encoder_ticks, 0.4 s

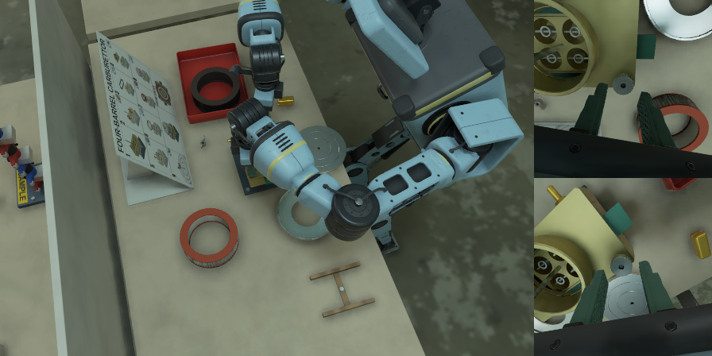R joints 137 28 -100 110 -76 83 104, 446 -82 152, -1 1 -100, -41 -91 0, 37. L joints 125 22 -87 89 95 -95 -125, 534 75 158, 0 0 -100, 22 98 0, 36. Torso joints 372. Base. Camera 664 686 1236, -13 -46 -88, -96 28 -1
3603,2363,913,3301,1184,2993,3235,37,3475,2294,1055,3058,3133,969,626,36,372,0,0,2048

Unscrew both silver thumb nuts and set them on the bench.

3570,2352,887,3304,1143,2965,3248,37,3453,2300,1028,3072,3115,1004,632,36,374,0,0,2048
